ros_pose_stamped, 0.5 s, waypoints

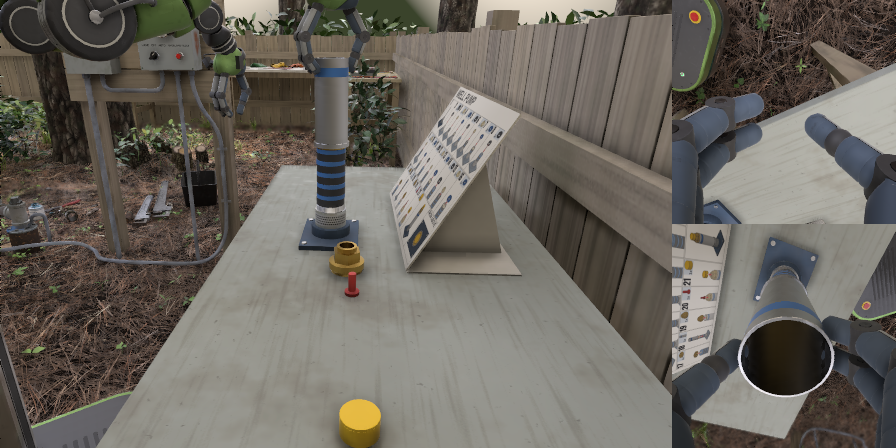R 517 -235 324, -1 -1 -100, -97 24 1, 51, tips 0 -34 145, 12 34 147, -12 34 146. L 521 221 192, 0 0 -100, 94 34 0, 29, tips 0 24 145, 12 -23 147, -12 -23 146. Base. Camera 34 -935 365, 54 76 -37, 82 -57 1
right_pose: {position: {x: 0.5172, y: -0.2350, z: 0.3241}, orientation: {x: 0.615, y: -0.789, z: 0.001, w: 0.006}}
right_gripper: {position: 0.0510}
right_thumb: {thumb_x: 0.0000, thumb_y: -0.0342, thumb_z: 0.1448}
right_index: {index_x: 0.0115, index_y: 0.0336, index_z: 0.1466}
right_middle: {middle_x: -0.0115, middle_y: 0.0343, middle_z: 0.1463}
left_pose: {position: {x: 0.5213, y: 0.2209, z: 0.1923}, orientation: {x: 0.572, y: 0.820, z: -0.001, w: 0.001}}
left_gripper: {position: 0.0290}
left_thumb: {thumb_x: 0.0000, thumb_y: 0.0235, thumb_z: 0.1450}
left_index: {index_x: 0.0115, index_y: -0.0225, index_z: 0.1467}
left_middle: {middle_x: -0.0115, middle_y: -0.0226, middle_z: 0.1464}
base: {forward: 0.0000, left: 0.0000, turn_left: 0.000}

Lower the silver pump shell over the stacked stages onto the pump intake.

right_pose: {position: {x: 0.5160, y: -0.2340, z: 0.2835}, orientation: {x: 0.614, y: -0.789, z: 0.001, w: 0.006}}
right_gripper: {position: 0.0361}
right_thumb: {thumb_x: 0.0000, thumb_y: -0.0127, thumb_z: 0.1390}
right_index: {index_x: 0.0115, index_y: 0.0148, index_z: 0.1426}
right_middle: {middle_x: -0.0115, middle_y: 0.0155, middle_z: 0.1423}
left_pose: {position: {x: 0.5215, y: 0.2218, z: 0.1920}, orientation: {x: 0.569, y: 0.823, z: -0.001, w: 0.000}}
left_gripper: {position: 0.0292}
left_thumb: {thumb_x: 0.0000, thumb_y: 0.0245, thumb_z: 0.1450}
left_index: {index_x: 0.0115, index_y: -0.0230, index_z: 0.1468}
left_middle: {middle_x: -0.0115, middle_y: -0.0232, middle_z: 0.1464}
base: {forward: 0.0001, left: -0.0004, turn_left: 0.000}
